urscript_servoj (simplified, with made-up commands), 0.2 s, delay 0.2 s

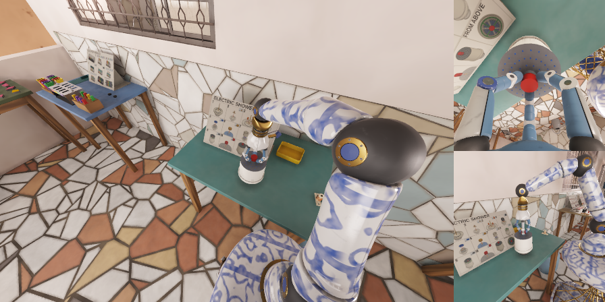R joints -2 23 31 98 -13 62 -150, 467 201 992, 0 0 -100, -99 -13 0, 27, tips 0 -21 146, 18 12 147, -19 11 147. Torso joints 506. Base. Camera 14 177 1528, 63 22 -75, 33 -94 0
servoj([-0.0362, 0.4070, 0.5415, 1.7122, -0.2314, 1.0886, -2.6186])
rq_move(206)
set_thumb([0.000, -0.021, 0.146])
set_index([0.018, 0.012, 0.147])
set_middle([-0.019, 0.011, 0.147])
set_torso([0.506])
set_base([0.000, 0.000, 0.0000])

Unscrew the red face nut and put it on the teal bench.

servoj([-0.0372, 0.4056, 0.5410, 1.7115, -0.2307, 1.0898, -2.6154])
rq_move(187)
set_thumb([0.000, -0.026, 0.146])
set_index([0.024, 0.014, 0.146])
set_middle([-0.023, 0.014, 0.146])
set_base([0.000, 0.000, 0.0003])
